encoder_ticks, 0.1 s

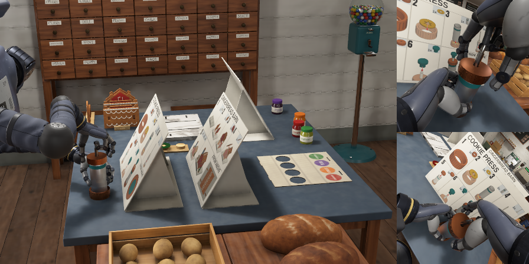R joints 78 11 -96 121 41 -78 74, 367 109 969, 0 -1 -100, 75 66 0, 77, tips 15 1 124, 24 93 125, 6 93 126, -10 41 63, -22 40 57. L joints -38 -1 -3 131 30 -33 26, 370 108 879, 40 -71 -58, -90 -42 -11, 47, tips 15 -15 124, 21 -77 125, 4 -77 125, -12 -73 122, -27 -88 110. Torso joints 742. Camera 958 -1598 1731, -13 92 -36, 99 14 -1
2940,2168,956,3423,2512,1166,2890,77,15,1,124,24,93,125,6,93,126,-10,41,63,-22,40,57,1621,2041,2017,3541,2389,1678,2349,47,15,-15,124,21,-77,125,4,-77,125,-12,-73,122,-27,-88,110,742

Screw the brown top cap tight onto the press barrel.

2994,2229,923,3387,2660,1421,2559,77,15,1,124,24,93,125,6,93,126,-10,41,64,-21,39,59,1622,2041,2016,3539,2390,1680,2348,32,15,-37,120,21,-66,124,4,-69,124,-12,-70,121,-27,-89,109,743
